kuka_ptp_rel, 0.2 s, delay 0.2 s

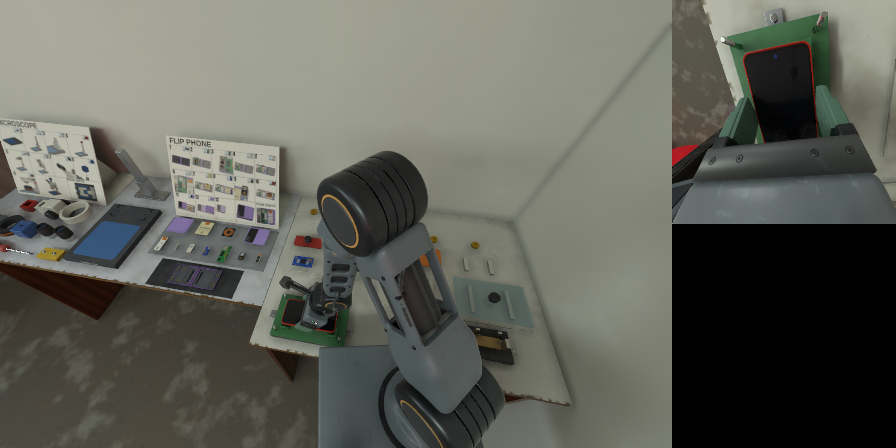R joints -35 34 142 130 23 8, 294 235 864, 9 44 -89, 98 -21 0, 72. Torso joints 560. Base. Camera 17 164 1583, 64 -2 -77, -4 -100 0

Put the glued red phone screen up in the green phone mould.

PTP_REL {A1 -0.06, A2 1.17, A3 -0.38, A4 1.35, A5 0.52, A6 -1.42}
GRIP(60.7)
